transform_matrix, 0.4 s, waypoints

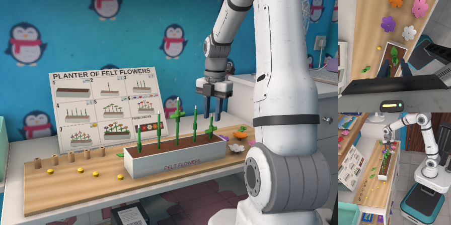R 104 -460 155, 1 0 -100, -76 65 -1, 31. Base. Camera 269 420 454, -2 -95 -31, -100 2 1
matrix: -0.649 -0.761 0.006 0.104 -0.761 0.649 -0.005 -0.460 0.000 -0.007 -1.000 0.155; gripper: 0.031
base: 0.000 0.000 0.000

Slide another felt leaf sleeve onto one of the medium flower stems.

matrix: -0.649 -0.761 0.006 0.069 -0.761 0.649 -0.004 -0.507 0.000 -0.007 -1.000 0.178
